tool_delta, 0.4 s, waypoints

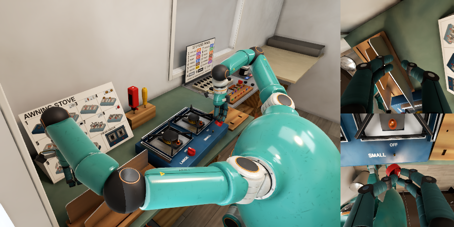R 270 598 873, 17 98 -6, 60 -5 80, 0, tips 0 -7 141, 12 13 147, -12 5 146. L -284 600 497, 6 100 -2, -37 4 93, 16, tips 0 17 145, 12 -16 146, -12 -16 147. Base. Camera 752, 3 55 83, 100 -5 0

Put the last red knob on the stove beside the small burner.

R505498506486495498500t500524485i500470482m500476486 L500500500500500500501t500499500i500500500m500500500 B500500500
